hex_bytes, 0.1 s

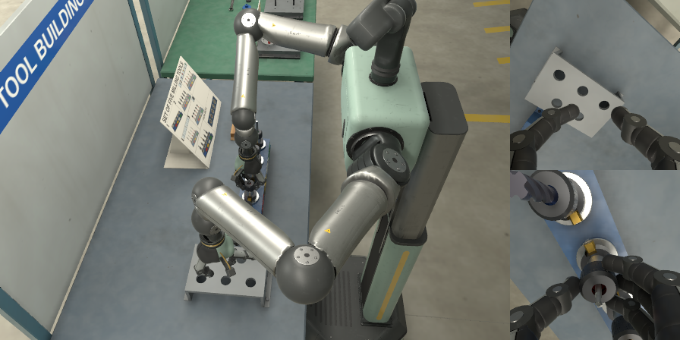R -74 1193 972, 0 100 -1, -89 0 46, 33, tips 0 -23 144, 23 16 145, 0 28 147, -23 17 145. L -144 1031 556, -1 100 0, -90 -1 -44, 32, tips 0 26 145, 23 -103 129, 0 -24 146, -23 -102 129. Base. Camera 1346, -4 75 66, 100 5 0

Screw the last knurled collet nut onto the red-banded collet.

7FC7FC8017F97FD93CDB4800800800800800800800800800800800800800800800800800800BE5800800800800800800800800800800800800800800800
